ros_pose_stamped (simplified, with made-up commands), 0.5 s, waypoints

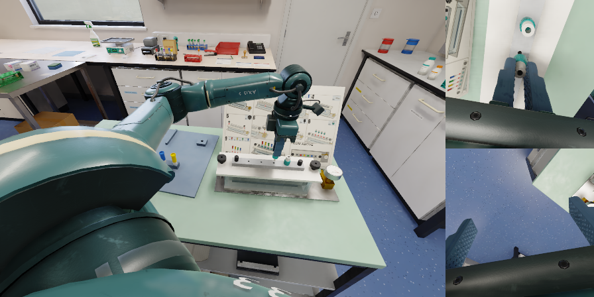R 397 -127 442, 0 0 -100, 0 100 0, 110. L 494 262 153, 0 0 -100, -74 -67 0, 12. Base. Head 47 40. Camera 87 62 515, 52 56 -64, 74 -68 0
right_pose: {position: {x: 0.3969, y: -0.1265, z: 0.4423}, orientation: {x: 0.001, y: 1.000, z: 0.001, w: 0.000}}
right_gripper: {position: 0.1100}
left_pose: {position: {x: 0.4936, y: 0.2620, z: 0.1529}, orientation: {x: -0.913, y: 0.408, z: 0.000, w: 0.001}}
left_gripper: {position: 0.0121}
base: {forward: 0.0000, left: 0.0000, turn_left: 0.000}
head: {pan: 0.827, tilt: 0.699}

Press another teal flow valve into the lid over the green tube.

right_pose: {position: {x: 0.3969, y: -0.1265, z: 0.4424}, orientation: {x: 0.001, y: 1.000, z: 0.001, w: 0.000}}
left_pose: {position: {x: 0.4937, y: 0.2618, z: 0.1391}, orientation: {x: -0.913, y: 0.408, z: 0.000, w: 0.001}}
left_gripper: {position: 0.0000}
base: {forward: -0.0001, left: 0.0001, turn_left: 0.000}
head: {pan: 0.825, tilt: 0.699}
